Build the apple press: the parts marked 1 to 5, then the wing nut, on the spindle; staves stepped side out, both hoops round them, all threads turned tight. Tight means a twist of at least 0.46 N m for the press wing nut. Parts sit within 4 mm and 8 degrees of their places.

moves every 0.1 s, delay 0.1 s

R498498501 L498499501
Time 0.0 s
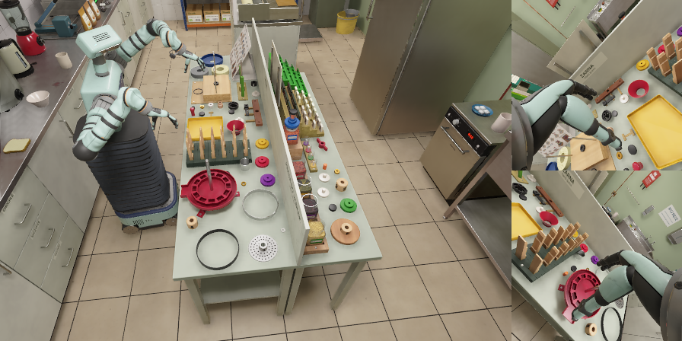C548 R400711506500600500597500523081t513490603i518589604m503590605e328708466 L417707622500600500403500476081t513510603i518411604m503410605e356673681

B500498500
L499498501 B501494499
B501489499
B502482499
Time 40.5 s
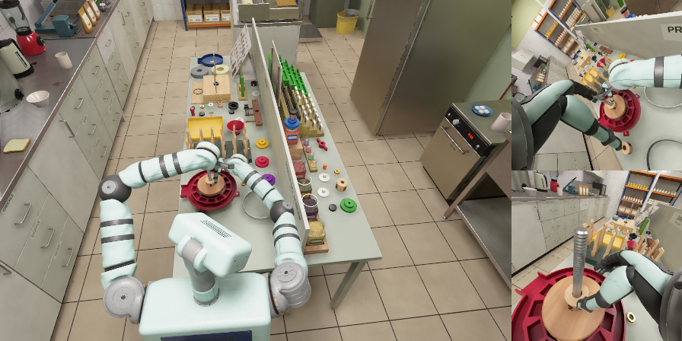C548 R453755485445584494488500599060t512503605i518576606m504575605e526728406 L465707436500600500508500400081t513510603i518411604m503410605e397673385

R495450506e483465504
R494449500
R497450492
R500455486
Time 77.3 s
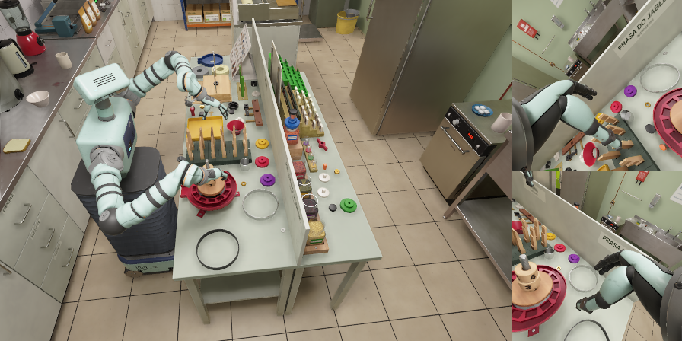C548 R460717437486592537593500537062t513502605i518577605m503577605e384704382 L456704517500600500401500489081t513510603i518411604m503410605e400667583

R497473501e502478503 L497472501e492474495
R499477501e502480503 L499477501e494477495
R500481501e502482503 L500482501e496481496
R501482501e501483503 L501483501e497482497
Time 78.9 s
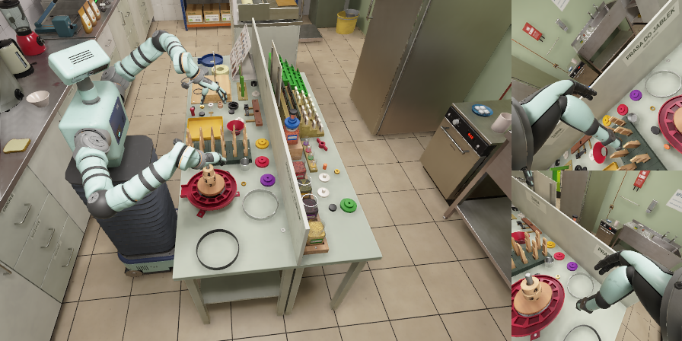C548 R461699438486592537592499538062t513502605i518577605m503577605e385687385 L455685519500600501401500487081t513510603i518411604m503410605e395648582

B512533540
B514541550
B516547558
B517553565
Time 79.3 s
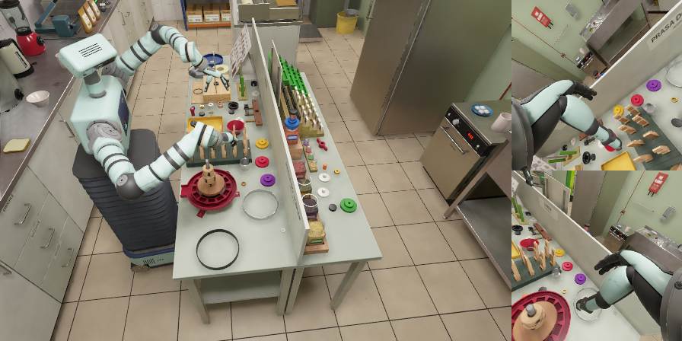C548 R472699469480592535587500549062t513502605i518577605m503577605e403687408 L457686549499600500403500476081t513510603i518411604m503410605e388648605

B518557570
B519561574
L496497500 B520563577
R497497502 B520564578
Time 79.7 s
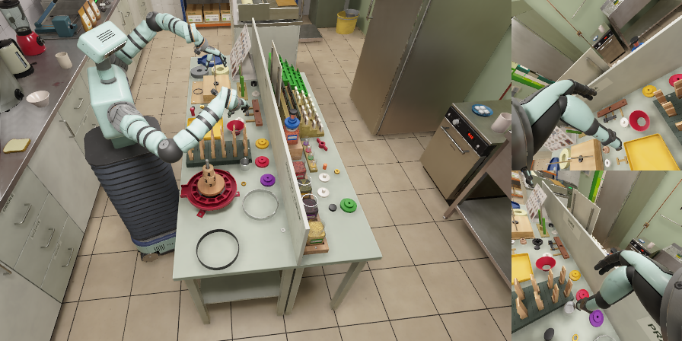C548 R480699534473592529573500568062t513502605i518577605m503577605e430686463 L447686608499600500412500453081t513510603i518411604m503410605e364648650

B519564578
B519562576
B518559573
B517554567
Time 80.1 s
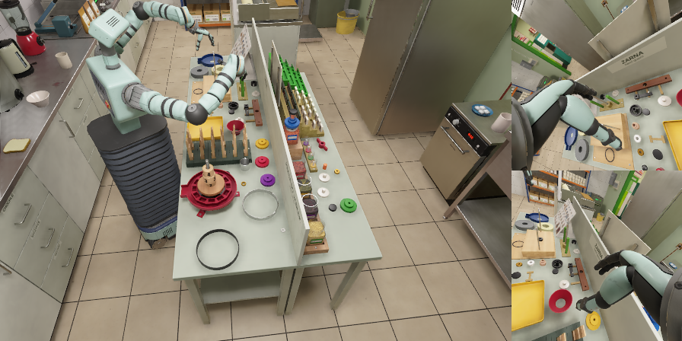C548 R474699599467592521555501583062t513502605i518577605m503577605e441686516 L424686662500600500425499434081t513510603i518411604m503410605e334647682

B516549560
B514542552
B512535544
B510528535
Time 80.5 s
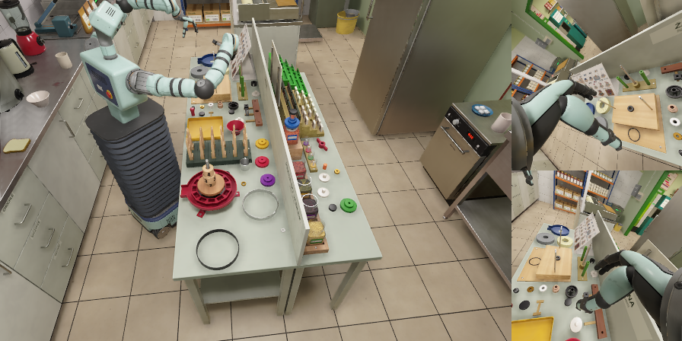C548 R458699644464592515540501592062t513502605i518577605m503577605e441686554 L398686698500600500438500422081t513510603i518411604m503410605e309647700

B507520524
B504510513
B503503506
B510501510
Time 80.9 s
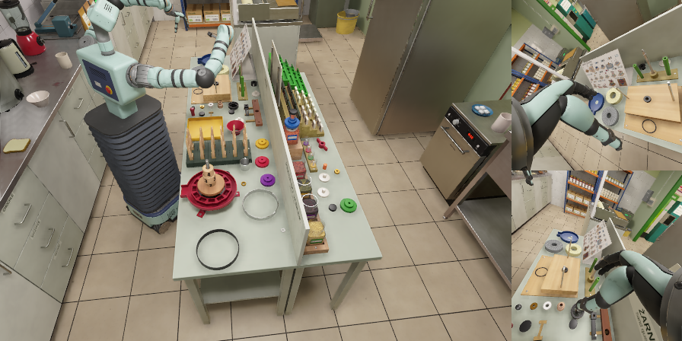C548 R450699660463592513533501594062t513502605i518577605m503577605e441686566 L387686710500600499443500418081t513510603i518411604m503410605e300647705

B521503522
B532506535
B542508545
B550510553
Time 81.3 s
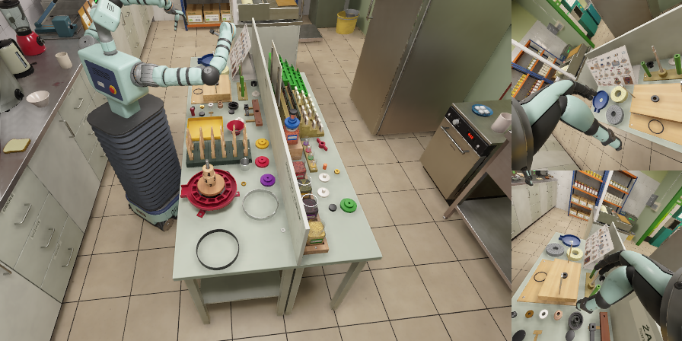C548 R452699672462592512528499596062t513502605i518577605m503577605e446687582 L385685717499600501448501414081t513510603i518411604m503410605e298648712

B554511559
B557512562
B556511561
B553511558
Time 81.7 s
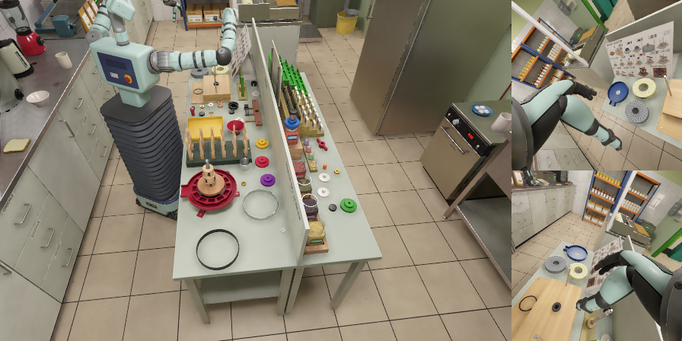C548 R446700722461592503510501599062t513502605i518577605m503577605e457687628 L372686755500600499464499407081t513510603i518411604m503410605e288648730

B548510552
B541508544
B532506534
B521504523
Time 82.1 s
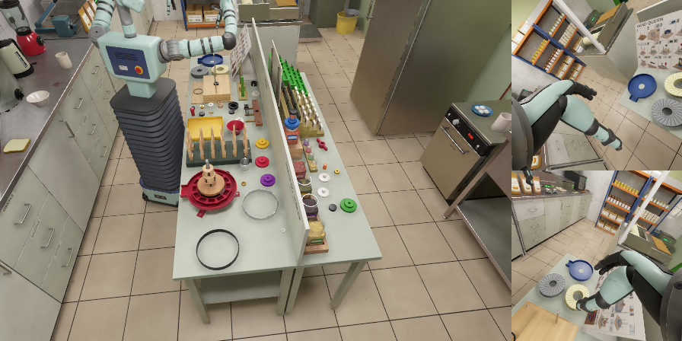C548 R433700765461592496493501600062t513502605i518577605m503577605e460686677 L354686785500600499481499402081t513510603i518411604m503410605e275647746

hold
hold
hold
hold
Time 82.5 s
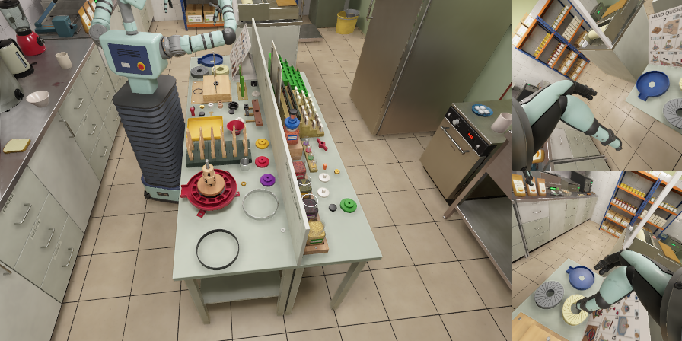C548 R430699770461592496490500600062t513502605i518577605m503577605e460686681 L351685788500600500483500401081t513510603i518411604m503410605e273647747

hold
hold
hold
hold
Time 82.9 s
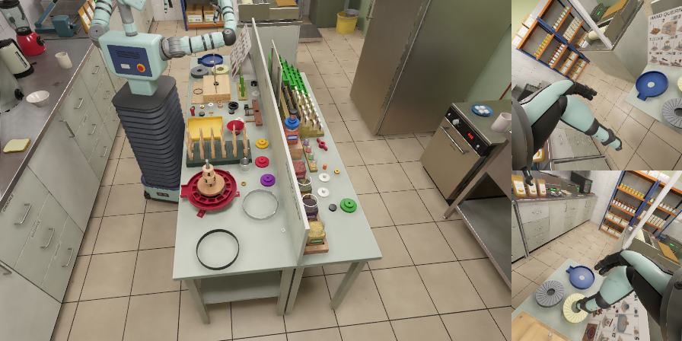C548 R430699771461592496490501600062t513502605i518577605m503577605e459687682 L351686789500600499483499401081t513510603i518411604m503410605e274648748

hold
R507502491500499498500t500502500i500499500m500498500
R516509487500498496500t500503500m500499500
R525515484500497494500t500510500i500494500m500497499
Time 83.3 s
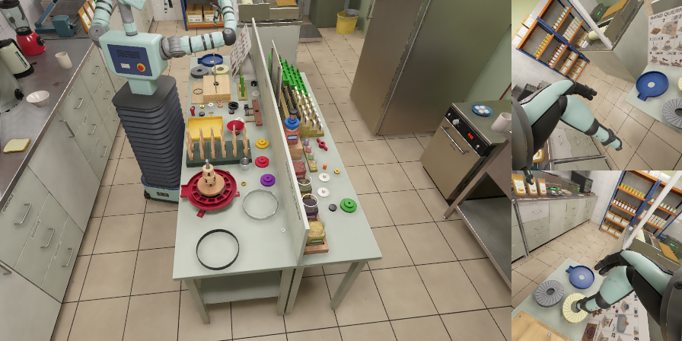C548 R432701769463593495489501599061t513503605i518577605m503576605e460686679 L351685788500600500483500401081t513510603i518411604m503410605e274648748

R531519480499496493500t500501500i500499500m500499500 L499500501
R534520477499495491500t500509500i500494500m500496500
R534520474500494489500t500497500i500501500m500499500
R533520473500494488500t500497500
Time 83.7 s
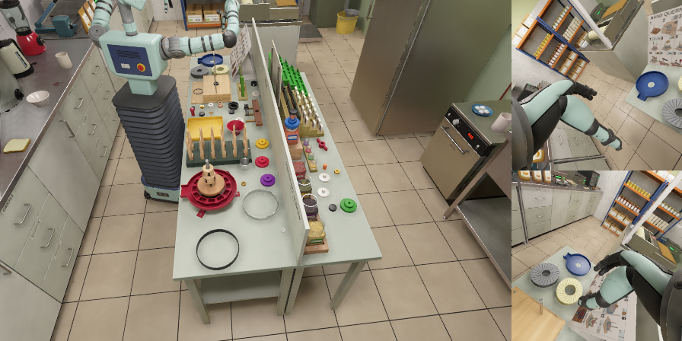C548 R447710760474596493483502598051t513509605i518572606m503573605e461685668 L351686789500600500483499401081t513510603i518411604m503410605e274648748

R533520473500494488500m500501500
R534520473500493487500
R534520473501493487500
R534521476501493487500
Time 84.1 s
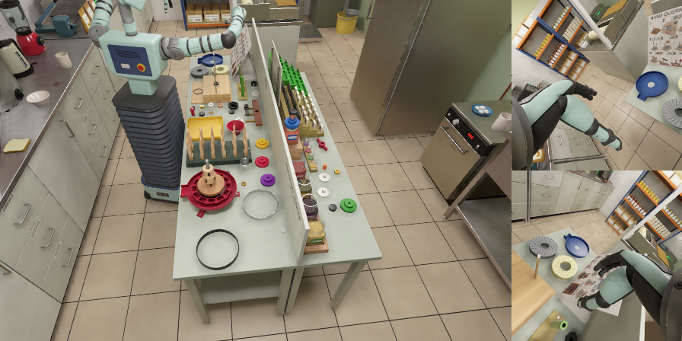C548 R464719749493599493474505596056t513505605i518574606m503574605e460678658 L351686788500600500483500401081t513510603i518411604m503410605e274648748

R536523481501493487500
R537525487501493487500
R538526493502493487500
R536529499502493488500
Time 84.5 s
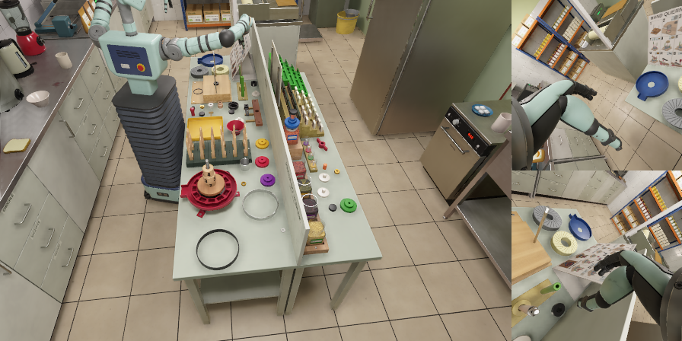C548 R481730743512599496465508593056t513505605i518574606m503574605e461682656 L351686788500600500483500401081t513510603i518411604m503410605e274648748

R531533503502494489500
R522539504503495489500
R514542503503495490500
R507537502502496492500
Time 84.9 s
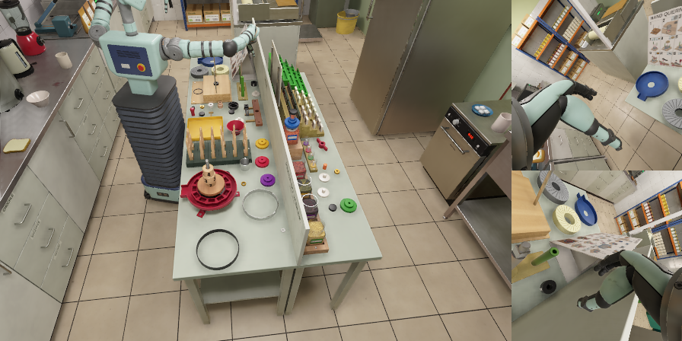C548 R494744744526597501459510591057t513505605i518574606m503574605e462694659 L351686789500600500483500401081t513510603i518411604m503410605e274648748

R501530501501497494500
R499519500501498496500
R498508499
R498502499
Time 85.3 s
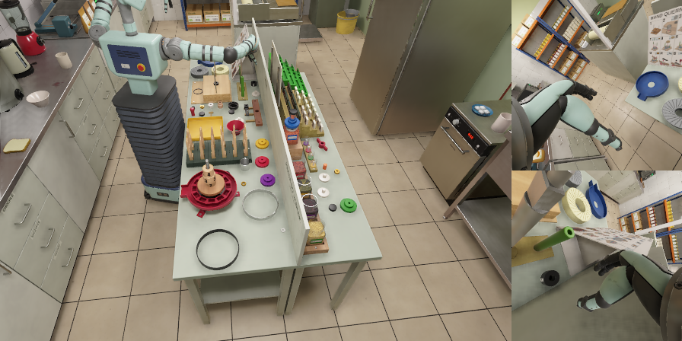C548 R496759745534594505455512589057t513505605i518574606m503574605e461704659 L351686788500600500483500401081t513510603i518411604m503410605e274648748

hold
hold
hold
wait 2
R498508501500499497500
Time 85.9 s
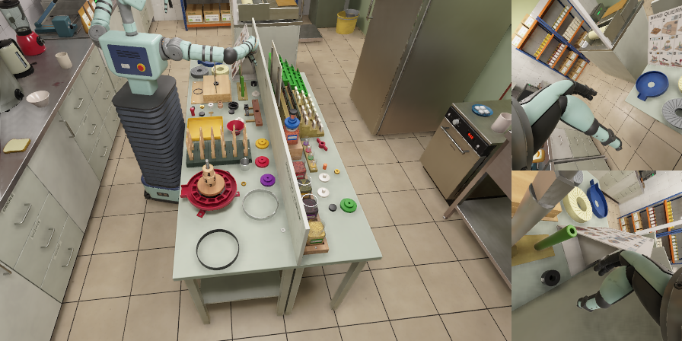C548 R496759745534594505455512589057t513505605i518574606m503574605e461704659 L351686788500600500483500401081t513510603i518411604m503410605e274648748

R497519504500497496500
R498526504501498497500
R498530502501499498500e497518507
R498531500
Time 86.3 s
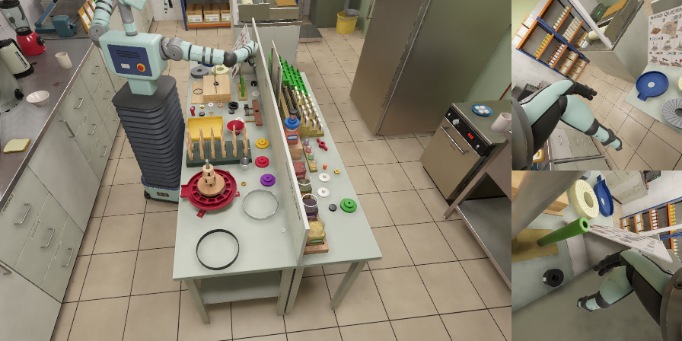C548 R496771747538592506453513587057t513505605i518574606m503574605e460711661 L351686789500600500483500401081t513510603i518411604m503410605e274648748

R499531499
R499531498
R498530499
R498524499
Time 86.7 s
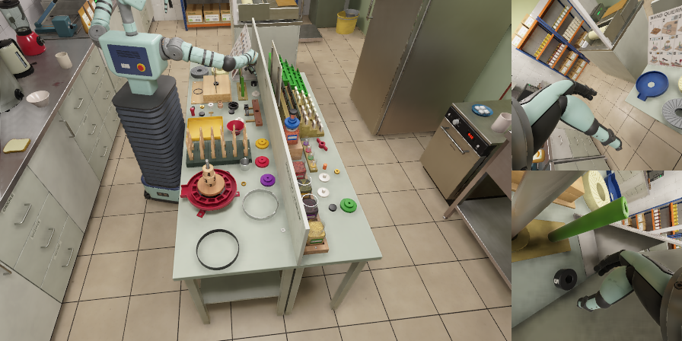C548 R496785747538592507453513587057t513505605i518574606m503574605e458720664 L351686788500600500483500401081t513510603i518411604m503410605e274648748

R499517499
R499508499
hold
R499498499
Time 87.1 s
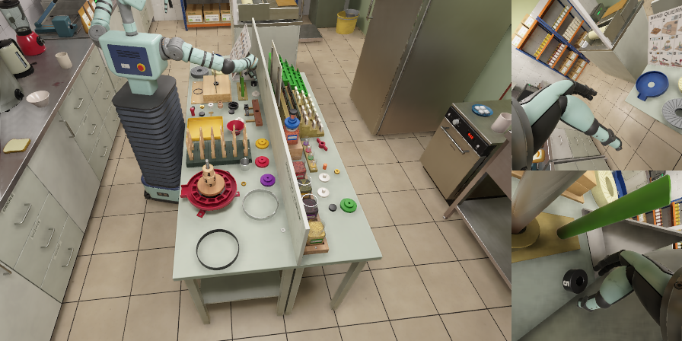C548 R496791747538592507453513587057t513505605i518574606m503574605e456723666 L351686788500600500483500401081t513510603i518411604m503410605e274648748

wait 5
R499497499
hold
hold
hold
R499506499
R499513499t500502500i500498500m500497500
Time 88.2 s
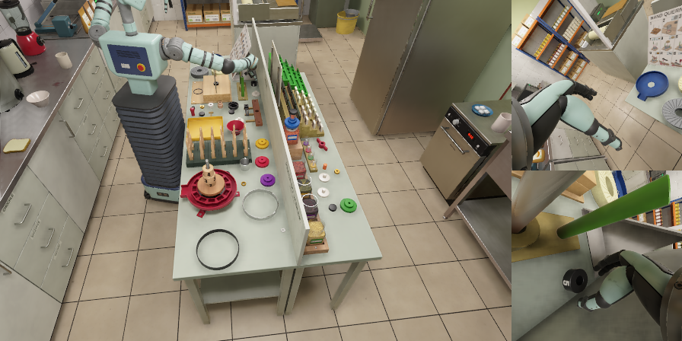C548 R496791747538592507453513587057t513505605i518574606m503574605e456724666 L351686788500600500483500401081t513510603i518411604m503410605e274648748

R498514499t500505500i500496500m500495500
R498513499i500496500
R499512499t500504500i500496500m500495500
R499510499t500504500i500496500m500495500
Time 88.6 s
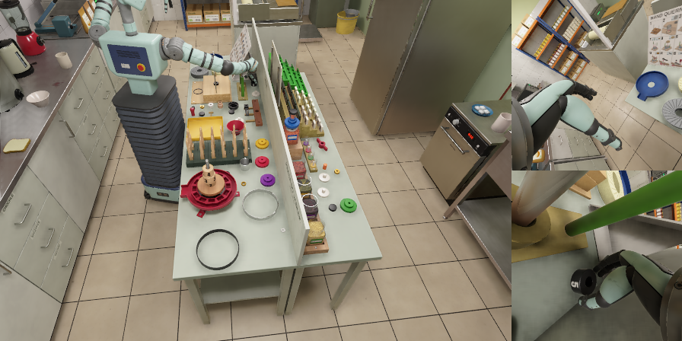C548 R496798747538592507453513587049t513509605i518571606m503570605e454729668 L351686788500600500483500401081t513510603i518411604m503410605e274648748

R498505499t500504500i500495500m500495500
Rt500504500i500495500m500495500
Rt500499500i500495500m501500500
Rt500504500i500498500m500499500
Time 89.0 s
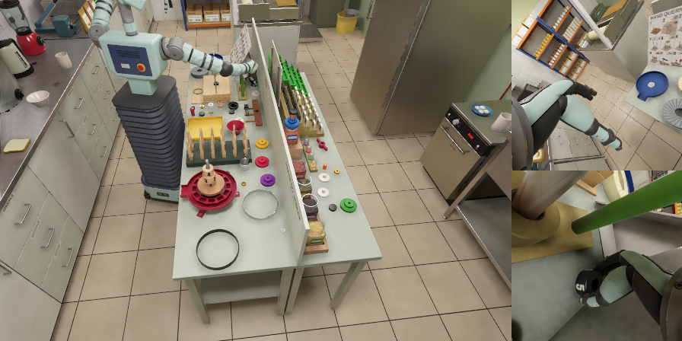C548 R496801747538592507453513587042t513511605i518566606m503565605e453730669 L351686788500600500483500401081t513510603i518411604m503410605e274648748

Rt501513498i500493499m500496499
Rt502523496i500489498m500493498
Rt502523495i500487497m500493498
Rt501523495i499485497m500491498
R499496499i499484497 L496499499
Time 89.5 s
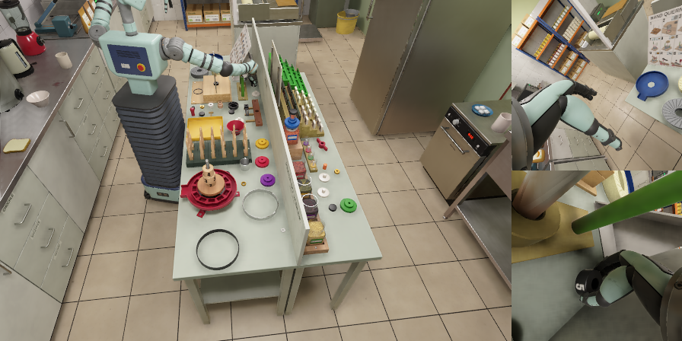C548 R496801746538592507453513587039t513513604i518565605m503564605e453730669 L351686788500600500483500401081t513510603i518411604m503410605e274648748

R499486499 L488502500
R499473499 L478506502
R498463499 L465510504
R497456499 L456514504
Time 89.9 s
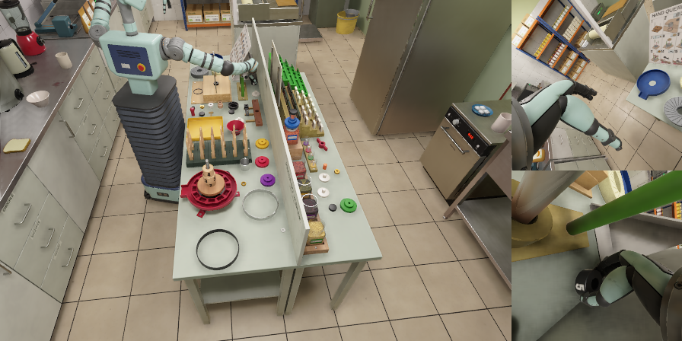C548 R496794746538592506453513587039t513513605i518565605m503564605e456724665 L345688789500600500483500401081t513510603i518411604m503410605e265649748

R497454499 L453515505
R499455499 L453516505
R500456499 L454517505
R499456499 L454516506
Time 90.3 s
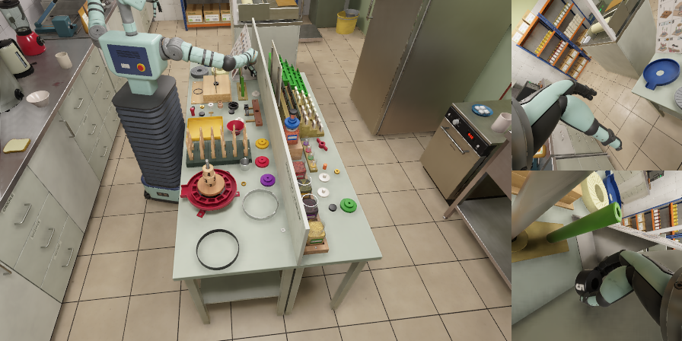C548 R496775746539592507453513587039t513513605i518565605m503564605e460713661 L325696792500600500483500401081t513510603i518411604m503410605e246655747

R497455500e506470497 L453516506
R493453501500501500500 L453516505
R483453503500502500500 L452516505
R472456506500503500500 L452516505
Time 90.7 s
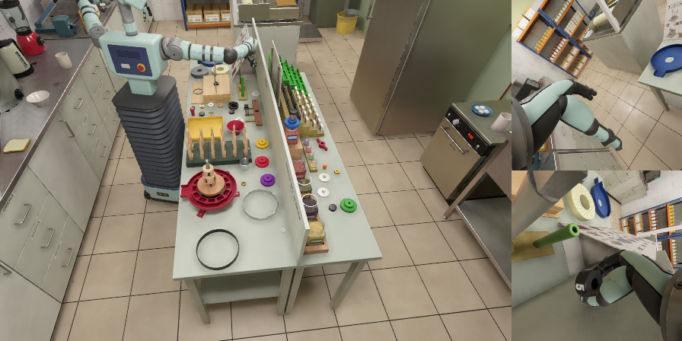C548 R494756747539592506454513588039t513513605i518565605m503564605e462698658 L305703794500600500483500401081t513510603i518411604m503410605e229661741

R462465509500503500500 L453516505
R456472512500503500500 L453516506
R453479513500504500500 L453516506
R451484513500504500500 L454516506
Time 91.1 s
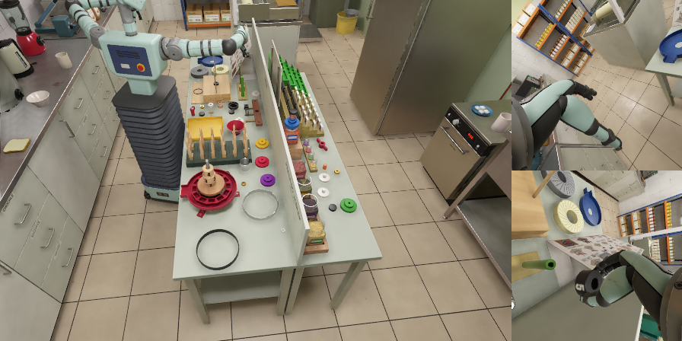C548 R477742751539592504459514590039t513513605i518565605m503564605e461687659 L285711796500600500483500401081t513510603i518411604m503410605e216667732

R450486513501504501500 L456516505
R449487513501504501500 L458514505
R449487513500504501500 L467511503
R450487514500504501500 L477507502
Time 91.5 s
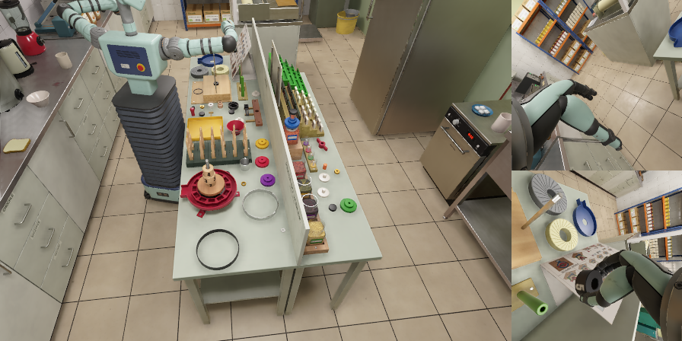C548 R455737757540592501465514593039t513513605i518565605m503564605e462690665 L266718799500600500483500401081t513510603i518411604m503410605e208670723

R451487515500504500500 L488503501
R451487516500504500500
R452486517500504501500
R452485518501504501500
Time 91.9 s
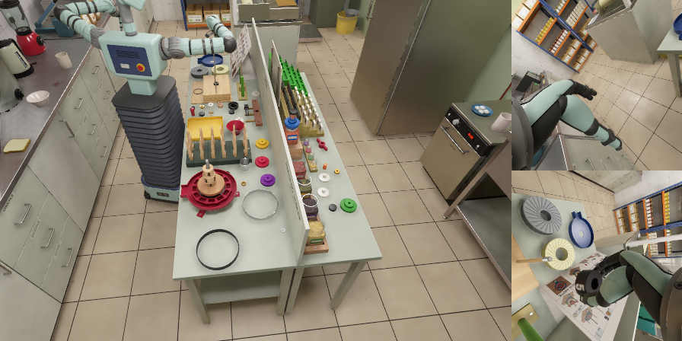C548 R434732764540592499471514595039t513513605i518565605m503564605e460696682 L262720799500600500483500401081t513510603i518411604m503410605e207671722

R452483518501504501500
R453483518500504501500
R453483518500503501500
R453483518500503500500
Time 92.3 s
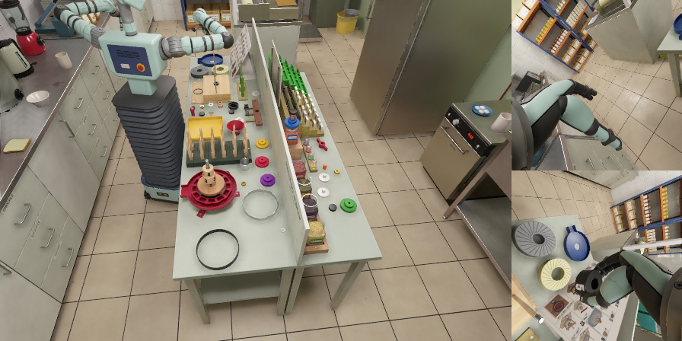C548 R415727771539592497476514596039t513513605i518565605m503564605e454697697 L262720799500600500483500401081t513510603i518411604m503410605e207671722

R454483517501503500500
R457484516501502500500e471493538
R466487512e475495529
R476491508500501501500e482495519 L500498498
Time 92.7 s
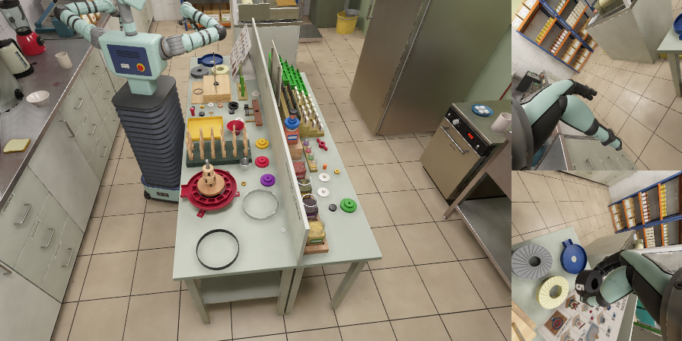C548 R393720780539592495480514597039t513513605i518565605m503564605e439693719 L261720799500600500483500401081t513510603i518411604m503410605e207671722

R489494503e489497510
hold
R501498498501500500500
hold
